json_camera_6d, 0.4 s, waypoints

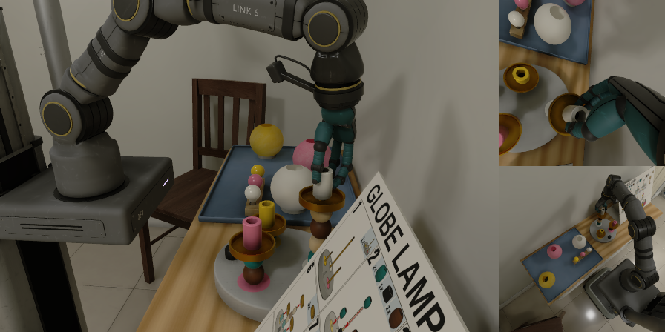R 111 17 543, -27 96 5, 63 14 76, 25, tips 13 20 104, 17 58 105, 3 57 105. Base. Camera 410, -3 -93 -38
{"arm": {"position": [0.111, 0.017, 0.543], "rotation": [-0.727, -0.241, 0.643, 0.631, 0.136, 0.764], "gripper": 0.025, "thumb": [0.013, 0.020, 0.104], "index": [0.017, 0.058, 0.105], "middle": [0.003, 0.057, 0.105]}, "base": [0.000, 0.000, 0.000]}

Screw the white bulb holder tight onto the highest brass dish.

{"arm": {"position": [0.111, 0.019, 0.541], "rotation": [0.163, -0.375, 0.912, 0.900, 0.436, 0.018], "gripper": 0.010, "thumb": [0.015, 0.043, 0.096], "index": [0.017, 0.042, 0.100], "middle": [0.003, 0.049, 0.102]}, "base": [0.000, 0.000, 0.000]}
